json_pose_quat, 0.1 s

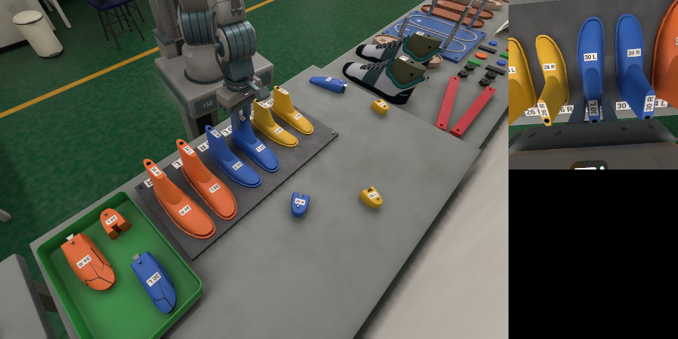R 382 -62 75, 0 0 -100, 16 -99 0, 26. Base. Camera 830 -324 563, -49 33 -81, 57 82 -1
{"arm": {"position": [0.382, -0.062, 0.075], "rotation": [0.001, 0.997, 0.082, -0.001], "gripper": 0.026}, "base": [0.000, 0.000, 0.000]}

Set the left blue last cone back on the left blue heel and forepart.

{"arm": {"position": [0.381, -0.062, 0.072], "rotation": [0.000, 0.997, 0.082, -0.002], "gripper": 0.000}}
